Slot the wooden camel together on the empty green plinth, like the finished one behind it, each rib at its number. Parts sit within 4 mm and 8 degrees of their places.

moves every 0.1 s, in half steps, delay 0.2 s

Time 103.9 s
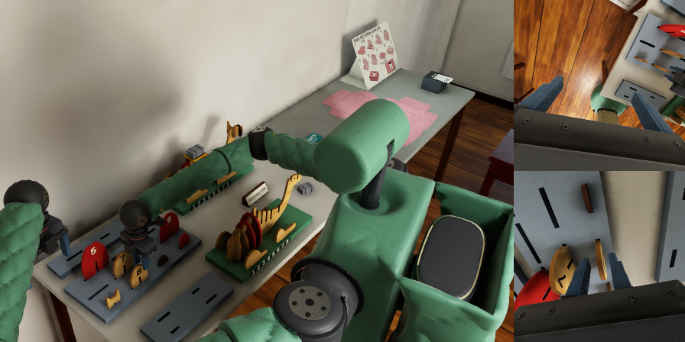C536 R416800530501600500581499442030e514730609 L380727459500600500547500588110e409688337

R502504500
hold
R502494500
R502478500e491490498
R502458502e490480500
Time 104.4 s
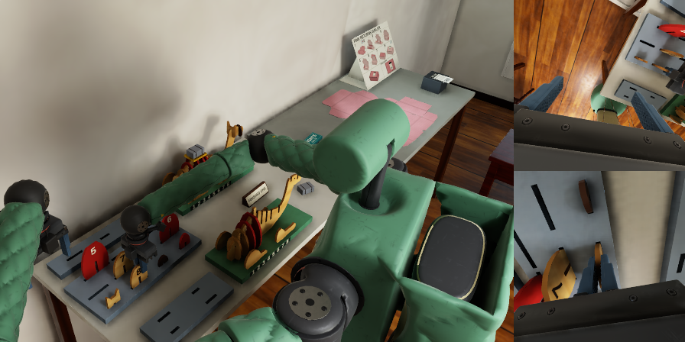C536 R416803530500600500581500442007e514731609 L380727459500600500547500588110e409688337

R505438503e493474504
R509422504500498500500e495468507
R526404517500492500500
R548394530500484500500
R572404545500472500500
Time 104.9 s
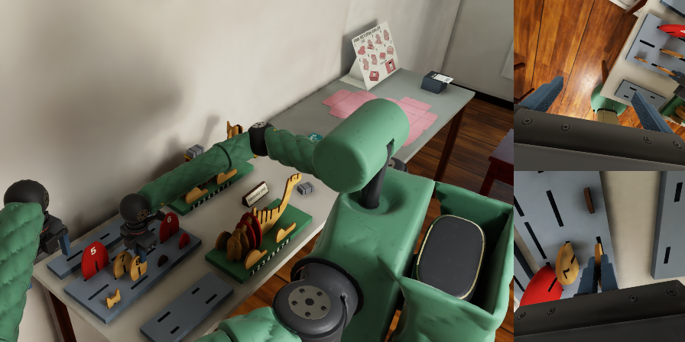C536 R418787531500600500583500444007e515722613 L380727459500600500547500588110e409688337

R589420558500462498500
R603442567500456498500
R608456572500452498500
R610464571500452498500
R608466570500452498500
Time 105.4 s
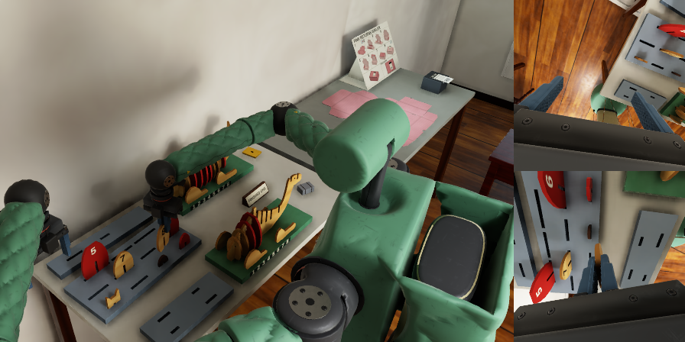C536 R441768546499600500597501475007e538710627 L380727459500600500547500588110e409688337

R611466573500450500500e626470539
R610468571500452500500e628470533
R613468573500452498500e633472525
R610468571500452498500e633472517
R611466573500450500500
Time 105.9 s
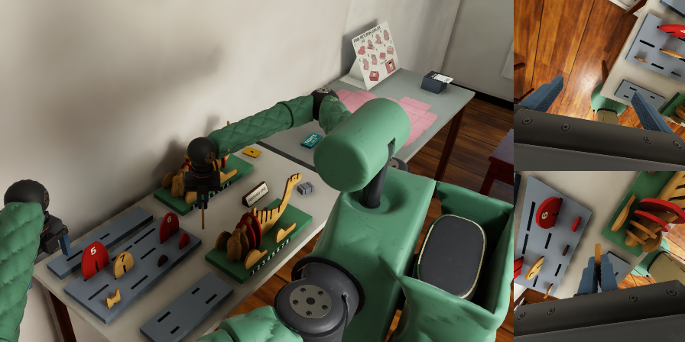C536 R469760564499600500598501518007e573702637 L380727459500600500547500588110e409688337

R608472572500452500500
R611480573500452498500
R613490573502452498500
R610506571502454500500
R603526565500460500500
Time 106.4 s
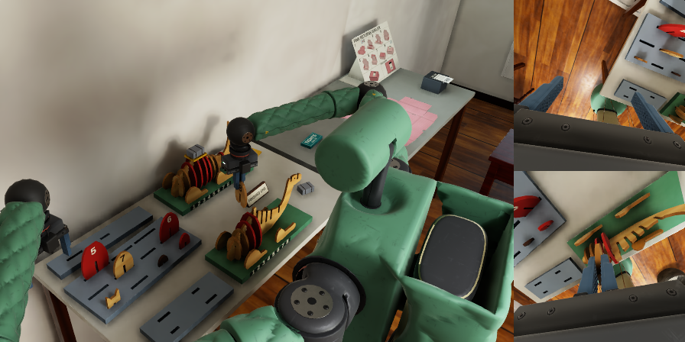C536 R498754584500600500581501559007e614695636 L380727459500600500547500588110e409688337

R587558556500468500500
R562580539500478500500
R535578521502488498500
R513554505502494500500
R502526500
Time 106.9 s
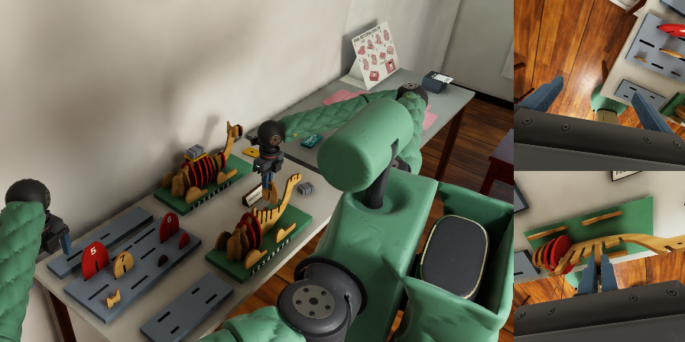C536 R518770597500600499563501577007e638694629 L381727459500600500547500588110e409688337

R502506498500500500500
hold
hold
hold
hold
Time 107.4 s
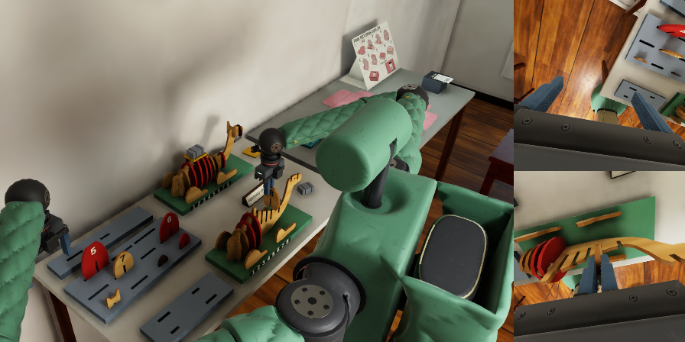C536 R518773597500600500563500578007e638694629 L380727460500600500548500588110e409688337

R497496497
R497496495
hold
hold
hold
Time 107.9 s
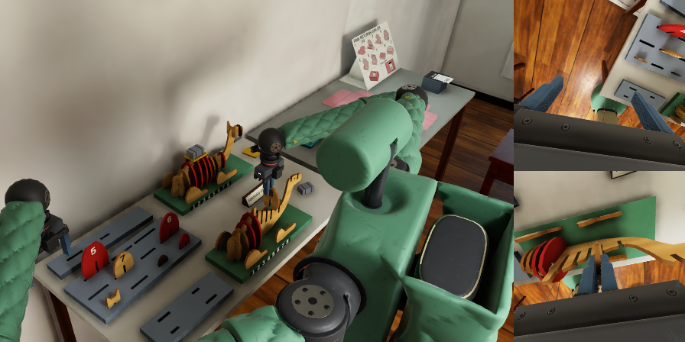C536 R518773597500600500563500578007e638694629 L380727460500600500547500588110e409688337

R501502496
R501510496502500500500
R502514498
R502514498
R502514498
R502516498
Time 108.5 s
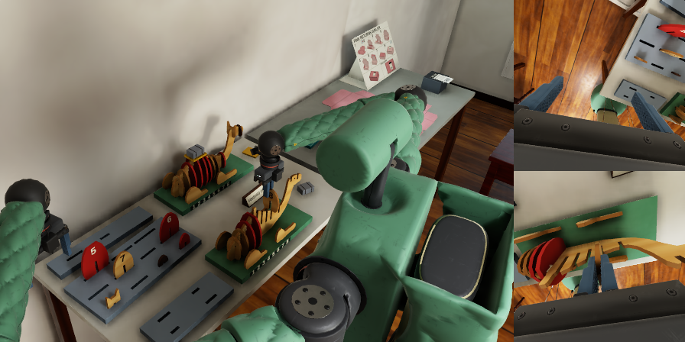C536 R518776597500600500563500578007e637695629 L380727460500600500547500588110e409688337

R502530498
R502546498
R502556498
R500560498e472514511
R500558498
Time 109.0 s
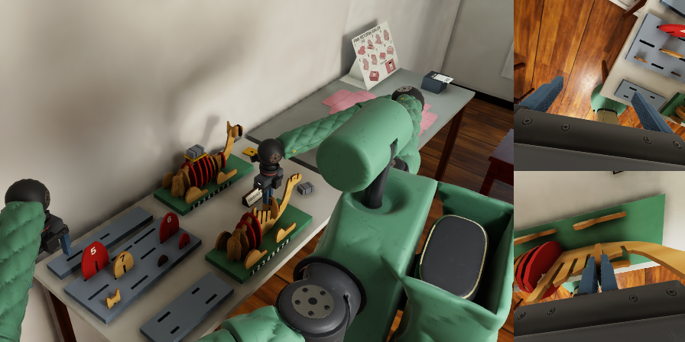C536 R518787597500600500563500578007e635697630 L380727459500600500547500588110e409688337

R499552496
R501536496
R501516496
R501504496
hold
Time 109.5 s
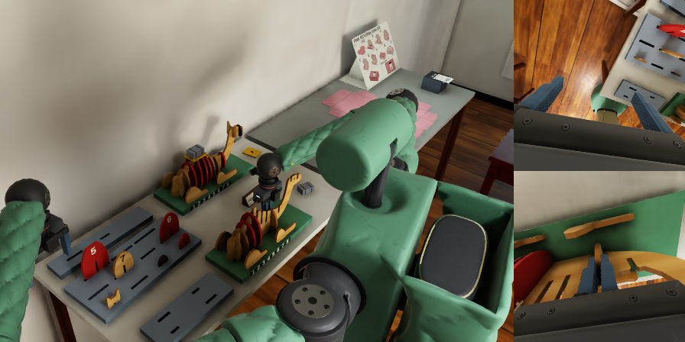C536 R518798597500600500563500578007e631700631 L380727460500600500547500588110e409688337

hold
hold
hold
R500498498
hold
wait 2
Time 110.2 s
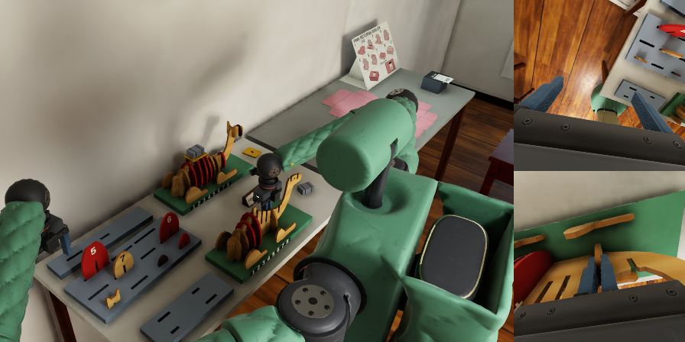C536 R518798597500600500563500578007e631700631 L380727460500600500547500588110e409688337

R502496498
R502496498500500500500
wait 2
R502496498500500500510
R502496498500500500509
hold
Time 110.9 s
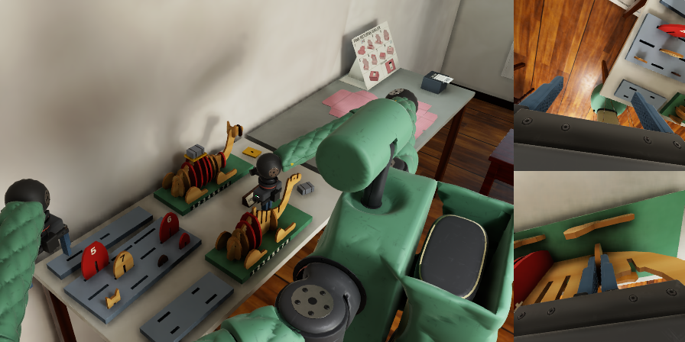C536 R518798597501600500563500578007e631700631 L380727460500600500547500588110e409688337

hold
R500492498
R501476496
R501454496502502502500
R501432496
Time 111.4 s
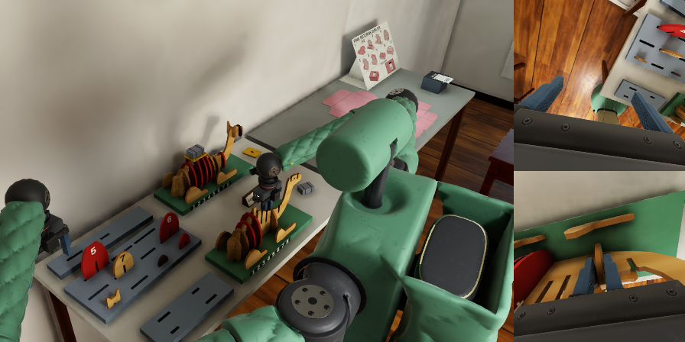C536 R518796597501600500563500578016e632699631 L380727460500600500547500588110e409688337

R490422492500502500500
R453432474498506498500
R414456456498516498500
R389482445497530497500e356538535
R382498442497542495514e345536529
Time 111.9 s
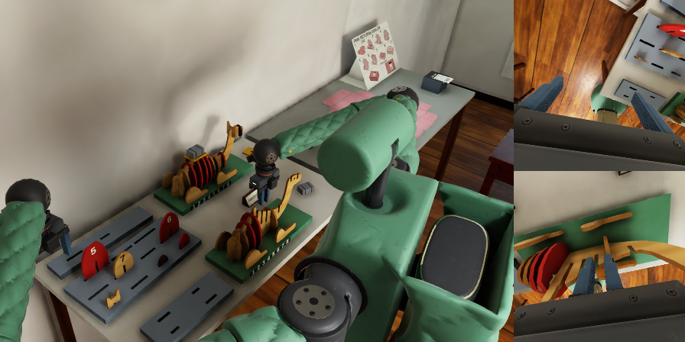C536 R508781592500600499567500574016e624699633 L381726459500600500547500588110e409688337

R382504439495550495500e342536519
R383504436495552497500
R387504435494554499500
R385504436494556499500
R382504439492556500500
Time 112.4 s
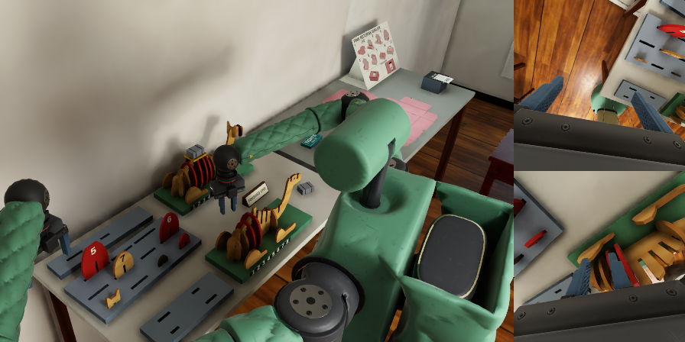C536 R477782577503600494592499538030e587709637 L380727460500600500548500588110e409688337

R380504441492554500500e370534478
R380504439492556502500e373532471
R380506441494554501500e380530468
R382506440493554504500e385532462
R382504440493554504500
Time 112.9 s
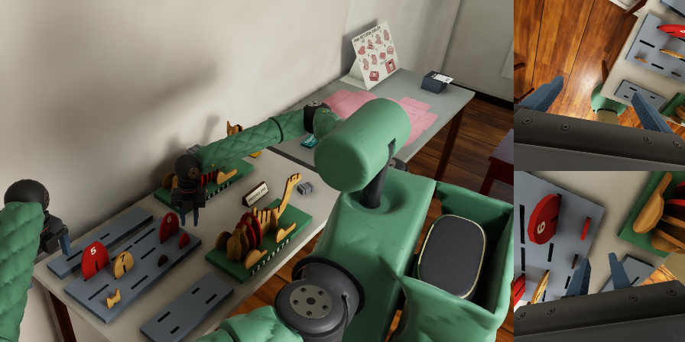C536 R449784562500599487600499493030e561715633 L380727459500600500547500588110e409688337

R381504443493554506500
R383504446495548505500
R388506447497538505500
R397506452497526505500
R422508462498514502500
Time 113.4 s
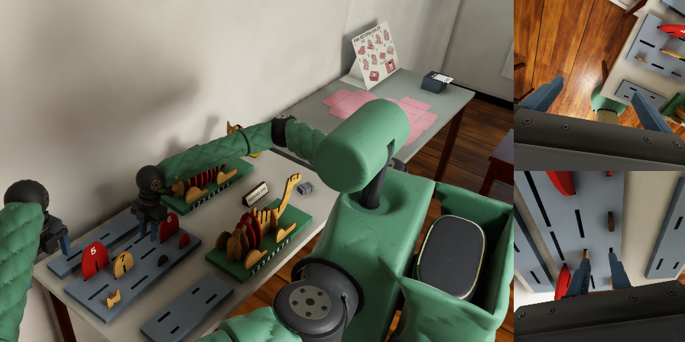C536 R414786546490598483585500447030e528724620 L380727459500600500547500588110e409688337

R454510480500506502500
R480506492
hold
hold
hold
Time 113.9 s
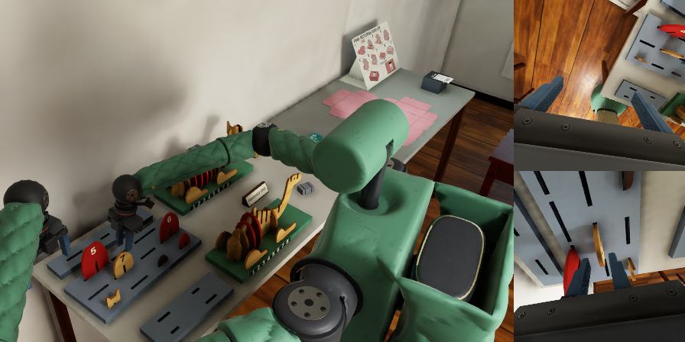C536 R401788540488598484581500441030e517726613 L380727459500600500547500588110e409688337

hold
hold
R505498503
hold
hold
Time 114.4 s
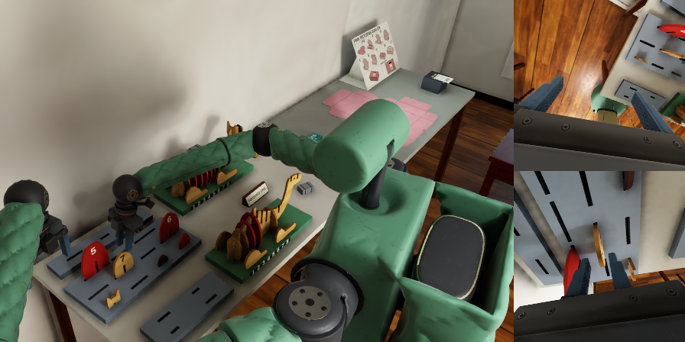C536 R401788540488598484581500441030e517726613 L380727459500600500547500588110e409688337

hold
hold
hold
R502504502
R503510503498500500500
R502518502
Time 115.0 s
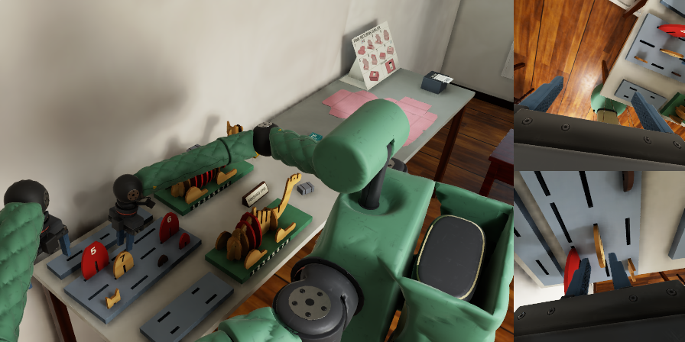C536 R402789540488598484581500441030e518726613 L380727459500600500547500588110e409688337

R502522502
R502528500
R502532502
R502532502
R502526502500500500470
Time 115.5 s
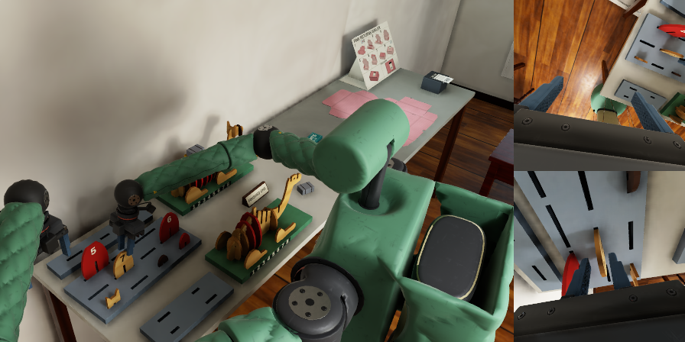C536 R402796540488598483581500442030e518730612 L380727459500600500547500588110e409688337

R502512500
R504502499
hold
R502494502
R502478502
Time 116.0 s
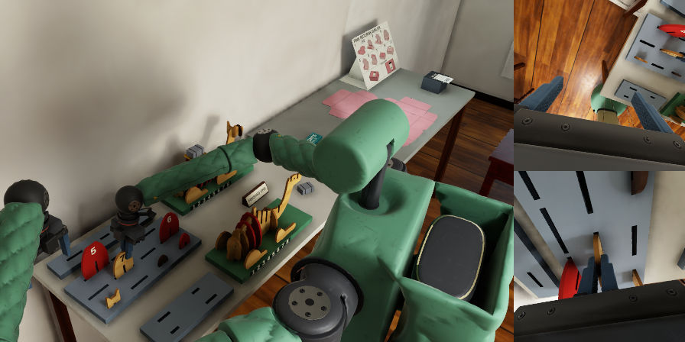C536 R402800540488598483581500442007e519732612 L380727459500600500547500588110e409688337

R502460502
R507440503
R516432507500498500500e498470509
R548428520500492500500e527466527
R579432533500484500500e554468541
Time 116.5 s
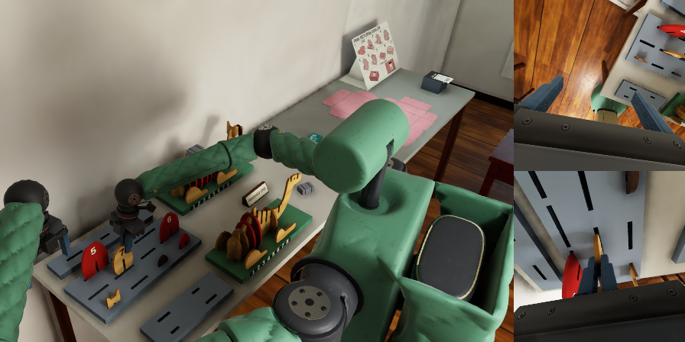C536 R403789541488598483581500442007e519726614 L380727459500600500547500588110e409688337

R605438546500472500500e577468550
R612446551500462498500
R614450550500456498500
R614452550500452498500
R613452548498450498500
